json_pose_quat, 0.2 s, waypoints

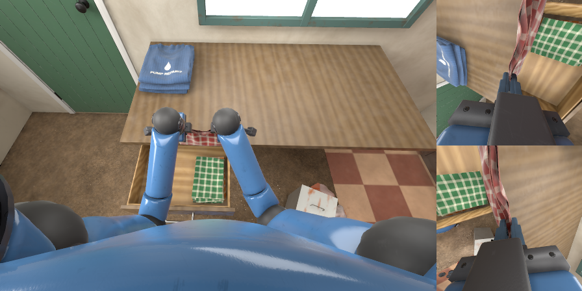R 493 -2 968, 43 2 -90, 90 4 43, 12. L 488 155 969, 43 1 -90, -90 -3 -43, 5. Base. Camera 95 3 1595, 47 2 -88, 4 -100 0
{"right": {"position": [0.493, -0.002, 0.968], "rotation": [0.153, 0.675, 0.704, 0.159], "gripper": 0.012}, "left": {"position": [0.488, 0.155, 0.969], "rotation": [0.156, -0.702, 0.678, -0.155], "gripper": 0.005}, "base": [0.000, 0.000, 0.000]}

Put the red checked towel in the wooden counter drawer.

{"right": {"position": [0.492, 0.017, 0.967], "rotation": [0.152, 0.676, 0.703, 0.159], "gripper": 0.006}, "left": {"position": [0.487, 0.174, 0.968], "rotation": [0.156, -0.702, 0.678, -0.154], "gripper": 0.000}}
